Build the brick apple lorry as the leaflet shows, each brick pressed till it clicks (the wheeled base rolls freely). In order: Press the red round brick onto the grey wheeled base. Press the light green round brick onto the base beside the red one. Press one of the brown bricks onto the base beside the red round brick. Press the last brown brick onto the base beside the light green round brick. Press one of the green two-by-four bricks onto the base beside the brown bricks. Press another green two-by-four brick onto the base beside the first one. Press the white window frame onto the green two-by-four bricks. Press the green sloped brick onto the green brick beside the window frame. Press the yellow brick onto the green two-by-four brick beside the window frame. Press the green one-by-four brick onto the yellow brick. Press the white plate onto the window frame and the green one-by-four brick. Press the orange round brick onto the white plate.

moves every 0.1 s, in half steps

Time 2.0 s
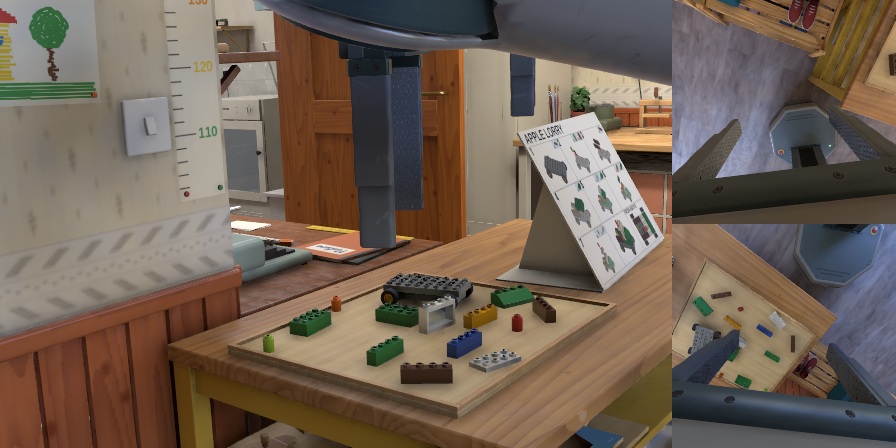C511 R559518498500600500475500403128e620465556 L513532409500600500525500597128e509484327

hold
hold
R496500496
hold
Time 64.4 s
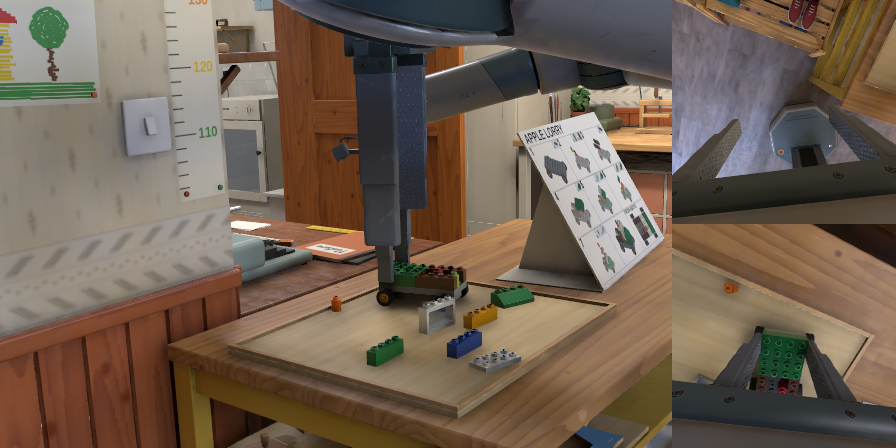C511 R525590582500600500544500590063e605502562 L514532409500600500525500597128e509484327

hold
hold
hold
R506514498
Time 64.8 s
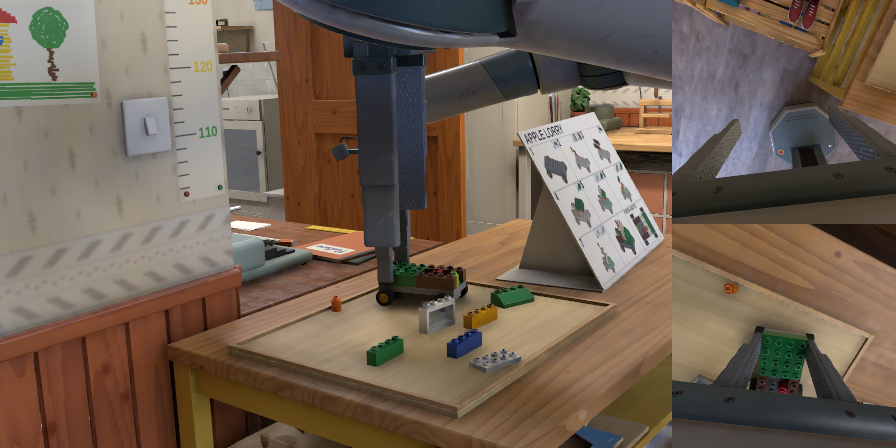C511 R525590582499600500544500590063e605502562 L514532409500600500525500597128e509484327

R506502498
R506498498
R504498496500500500514
hold
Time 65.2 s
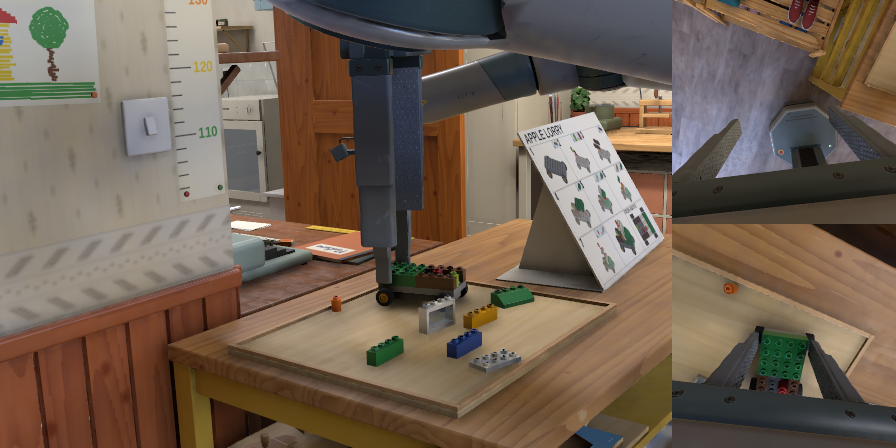C511 R525590582500600500544500590077e606502562 L513532409500600500525500597128e509484327

R504496496
hold
hold
hold
hold
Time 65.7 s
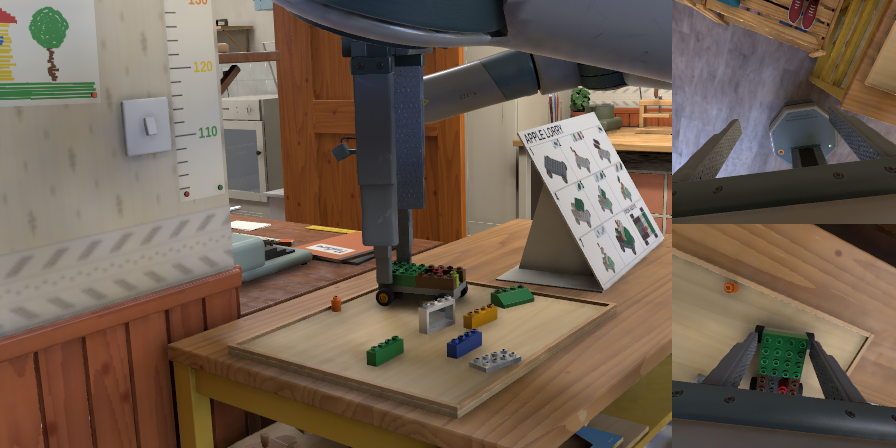C511 R525590582500600500544500590076e606502562 L513532409500600500525500597128e509484327

R502478498
R502454498500498500500
R504424494500496500500
R505410488500492500496
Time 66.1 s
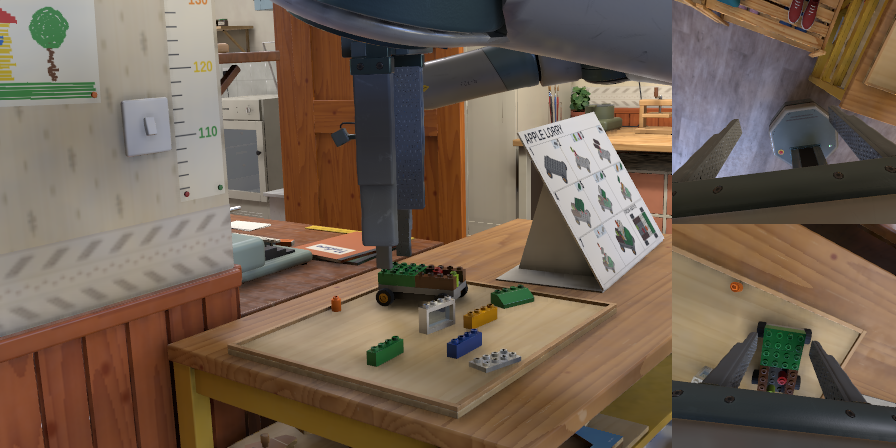C511 R525582582500600500543500590076e607500562 L513532409500600500525500597128e509484327

R510422473500480500500
R513448457500468500489
R518472444500458498500
R519484440500454498493
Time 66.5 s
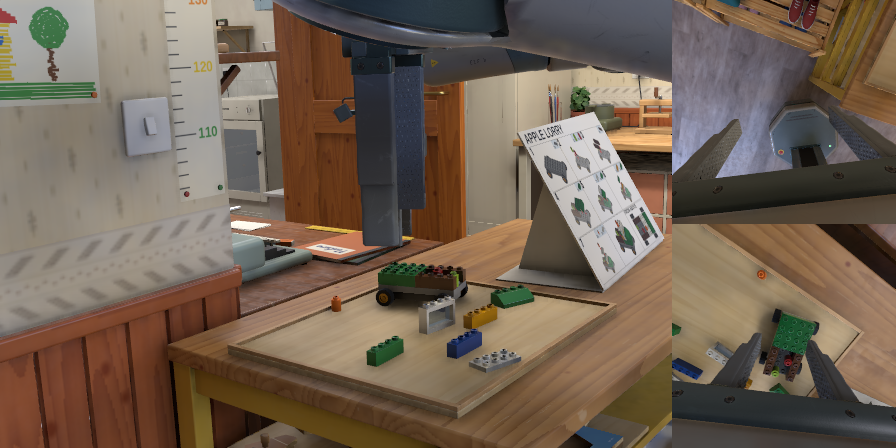C511 R527573575500600500525500597058e611496563 L513532409500600500525500597128e509484327

R519490438500454500500e512490503
R519494436498454500493
R521496434498454500500
R521496436498454500494
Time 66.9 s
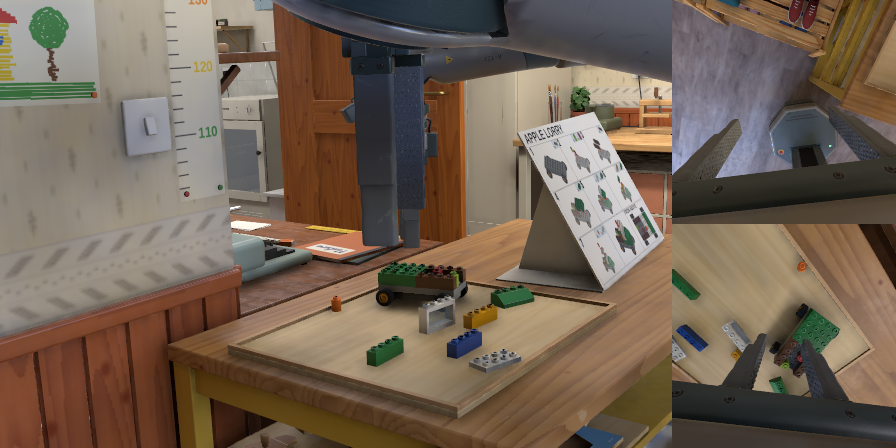C511 R530572565500600500500500600052e615495564 L513532409500600500525500597128e509484327

R521498436500456500500
R519500436500456500493
R521504436500454498500
R519508438500454498493
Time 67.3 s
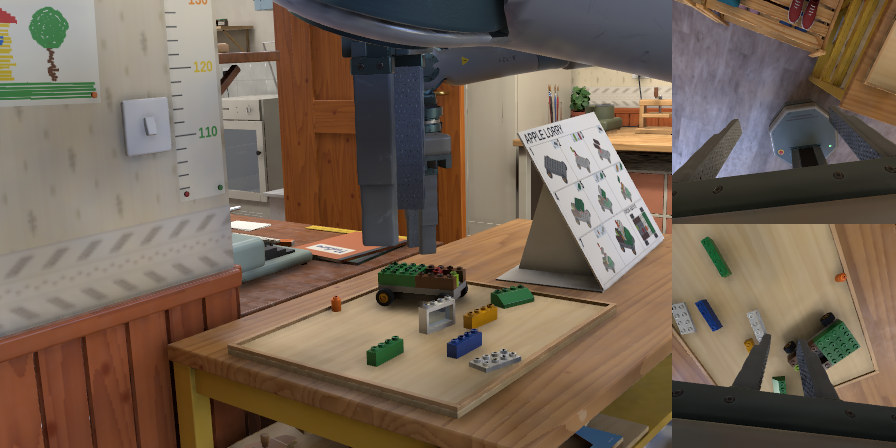C511 R534573553500600500470500595031e618495565 L513532409500600500525500597128e509484327

R519516440498454500500
R518524444498456500500
R517534455498456500500
R511540463500460500500
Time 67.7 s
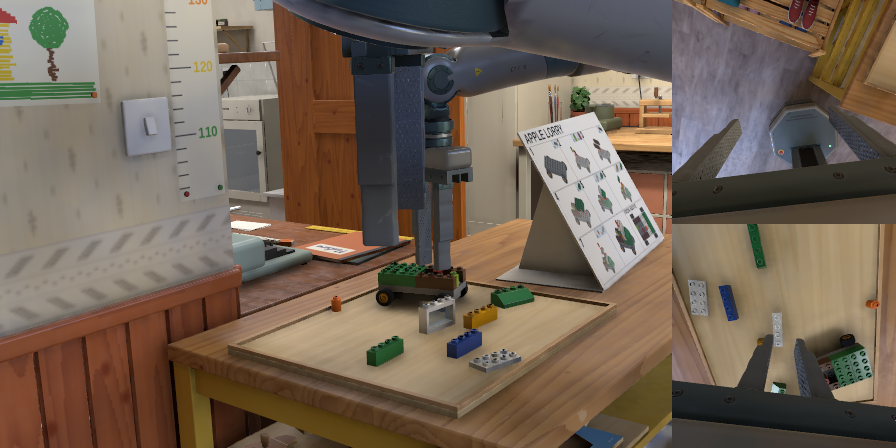C511 R536577545500600500448500585032e619497565 L513532409500600500525500597128e509484327

R506540475500466500500e490506499
R505536484500474500500
R503526492
R504518496500494500500
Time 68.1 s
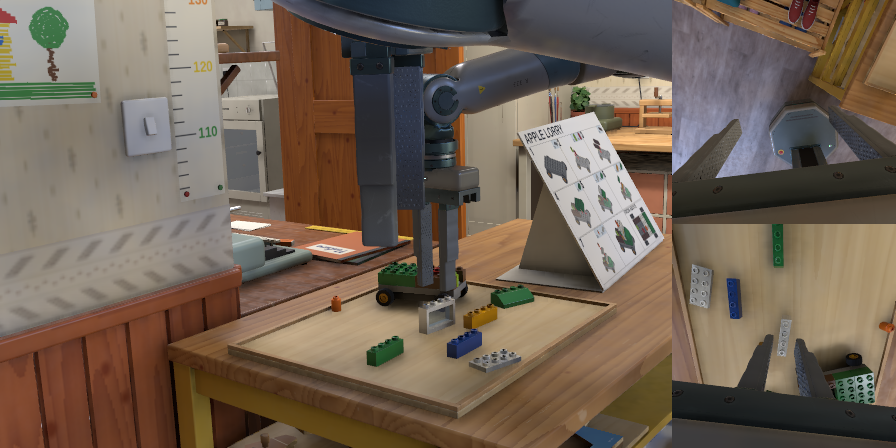C511 R537584542500600500434500575032e617498565 L513532409500600500525500597128e509484327

R502508498
R502502498
hold
hold
R502514498
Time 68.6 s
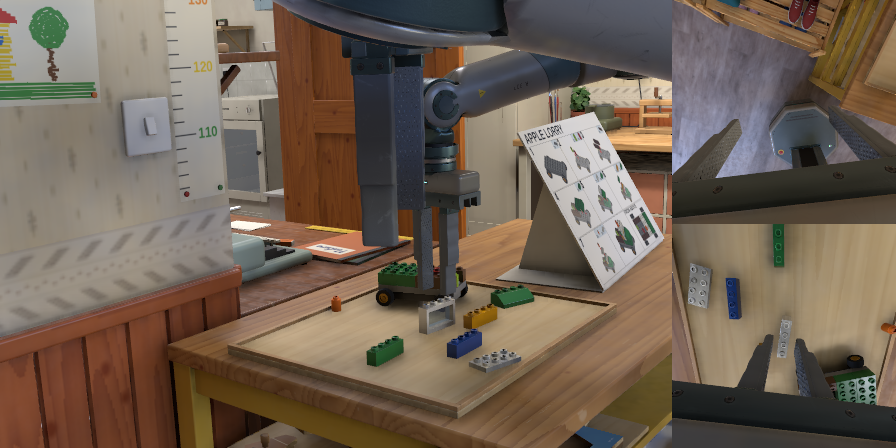C511 R537585542500600500433500575032e617499565 L513532409500600500525500597128e509484327

R502532498500498500500
R502544498
R500544498
R500536498
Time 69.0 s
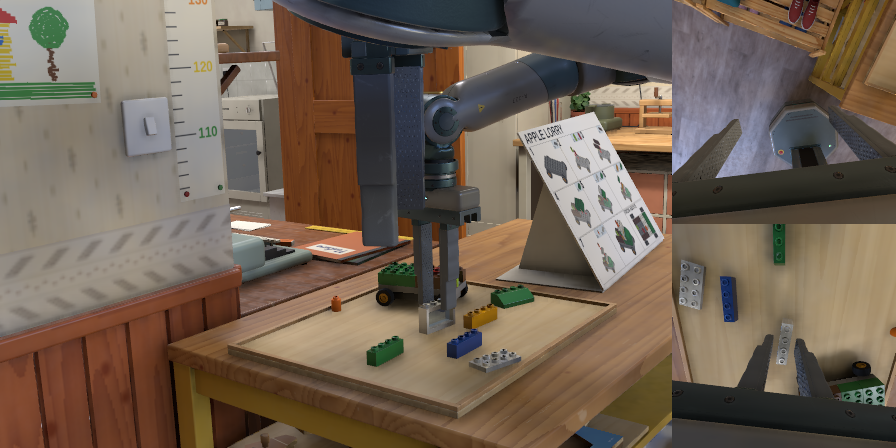C511 R537591542500600500433500574032e616501565 L513532409500600500525500597128e509484327

R502526498
R502516498
hold
hold
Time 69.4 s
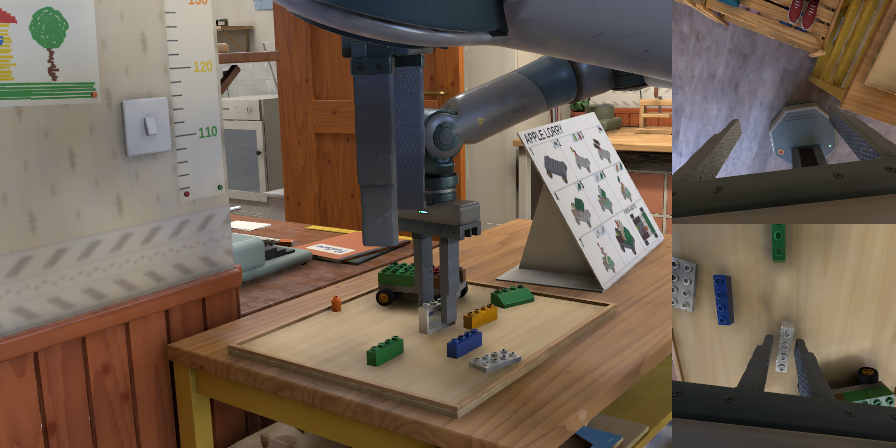C511 R537596542500600500433500574032e615503565 L513532409500600500525500597128e509484327

hold
R502498498500500500468
hold
hold
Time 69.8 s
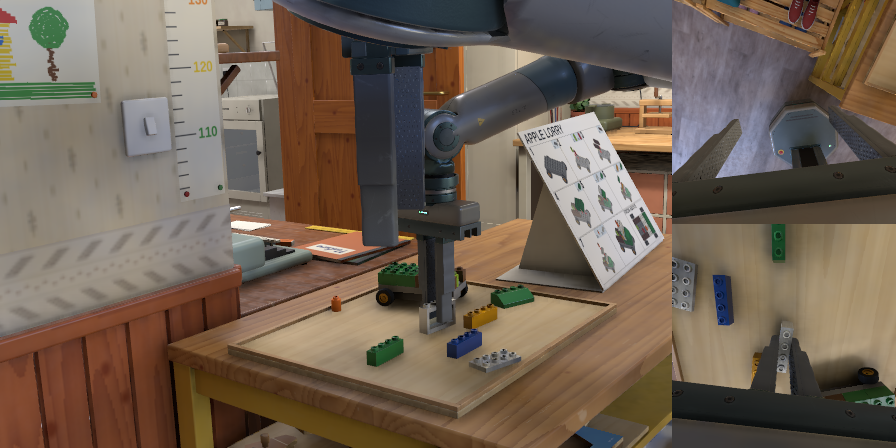C511 R537596542500600500433500574014e615503565 L513532409500600500525500597128e509484327

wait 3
R500478500500498500500
R500456502500494500500
R499424512500488502500
R496406524500482500500e510466499
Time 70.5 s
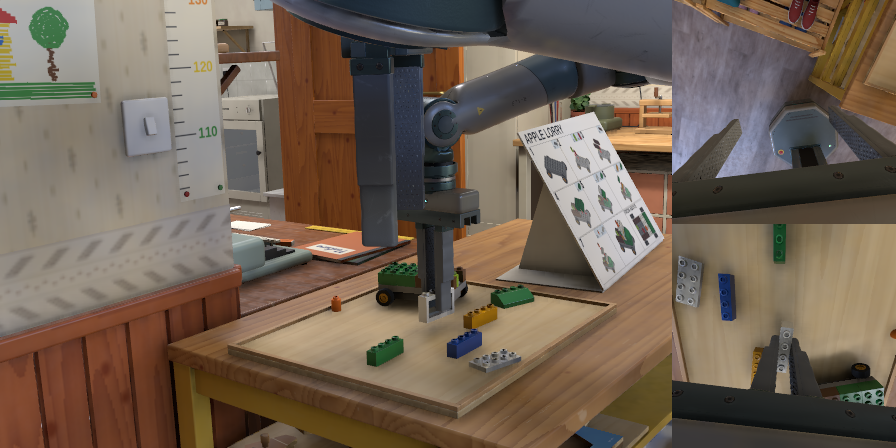C511 R537590543500600500430500572014e617501565 L513532409500600500525500597128e509484327

R492404553500476500500
R486416577500474498500
R482446602502474500500
R479472614502474500500
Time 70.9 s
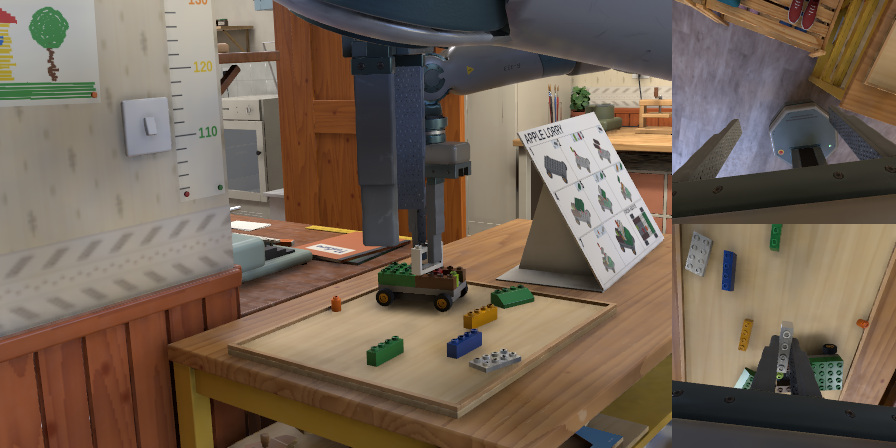C511 R535575555500600499421501561014e619497565 L513532409500600500525500597128e509484327

R479494618502474500500
R480508610502474500500
R485522589502478502500
R489530563502484502500
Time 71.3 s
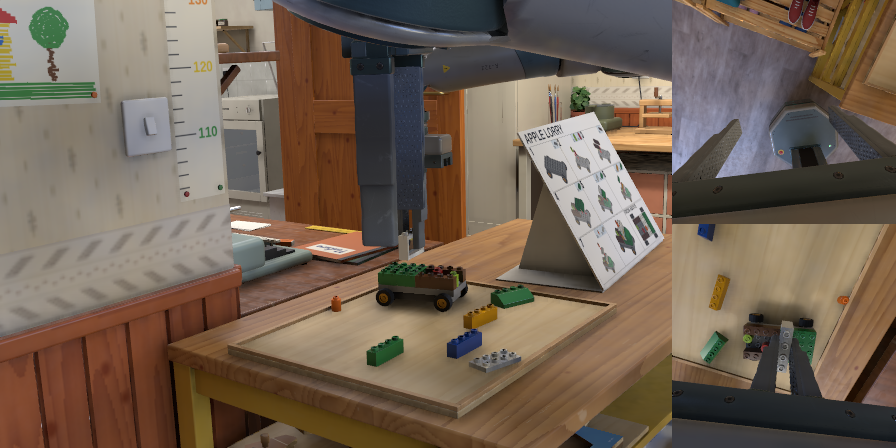C511 R531576575501600499412501548014e615499564 L513532409500600500525500597128e509484327

R495528535
R499520514
R500510502
hold
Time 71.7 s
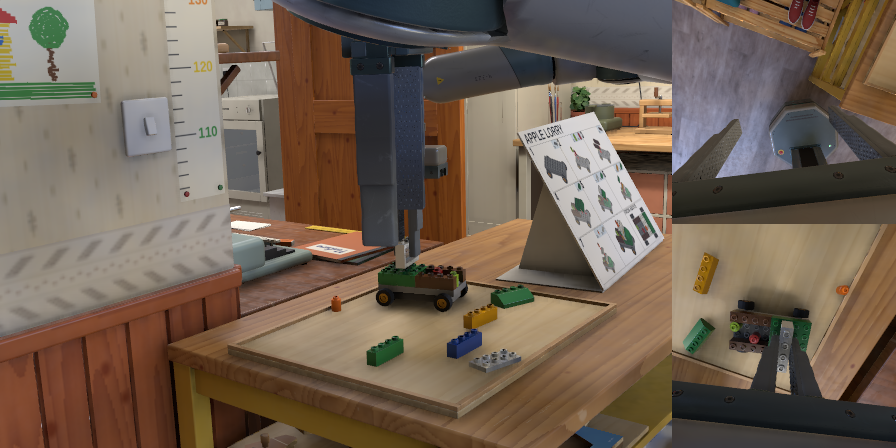C511 R530580579500600499411500545014e613500564 L513532409500600500525500597128e509484327

hold
hold
R502500498
hold
R502502498
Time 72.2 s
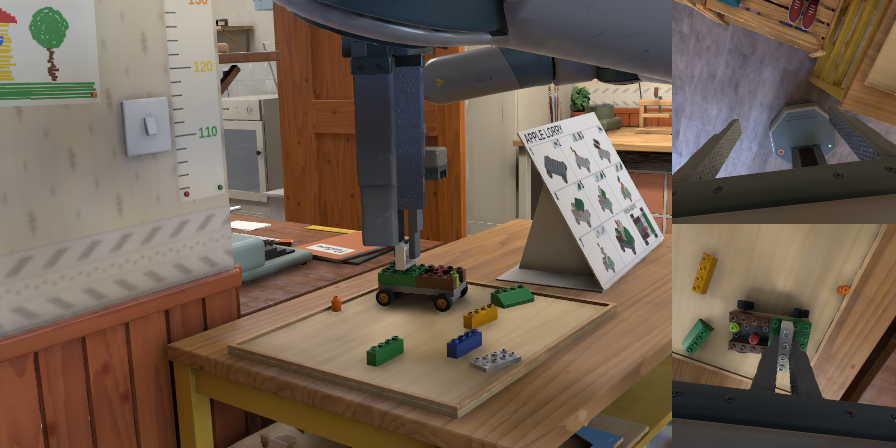C511 R530581579500600499411500545014e613501564 L513532409500600500525500597128e509484327

hold
hold
R502498498
Re490492497
